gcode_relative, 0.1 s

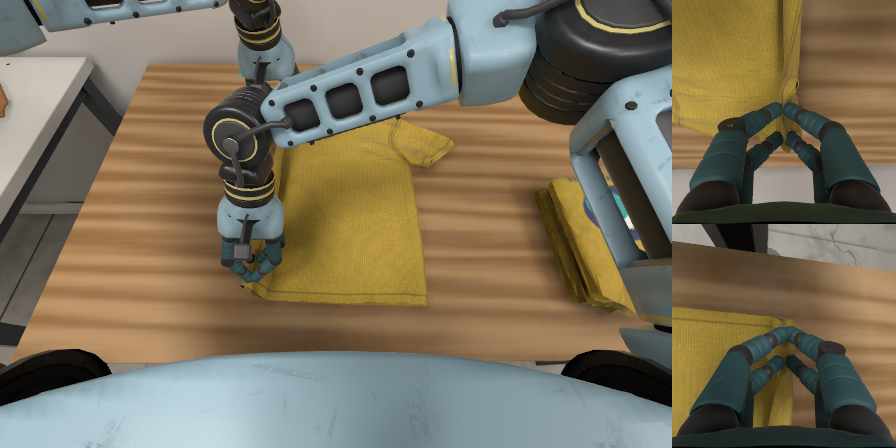R 275 126 63, -35 14 -93, -5 98 16, 0, tips 18 -2 131, 19 7 133, -19 9 132, -19 -7 131. L 567 106 117, 15 -1 -99, 4 100 0, 0, tips 18 6 132, 19 -9 132, -19 -7 131, -19 8 132. Base. Head 0 62. Camera 118 1 493, 47 0 -88, 0 -100 0

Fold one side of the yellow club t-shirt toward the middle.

T1 G91 G1 X-0.1 Y-1.5 Z-0.5 A0.3 B0.0 C0.0 S0.4
T2 G91 G1 X-0.4 Y-5.7 Z-0.5 A0.0 B-0.3 C-0.2 S0.4
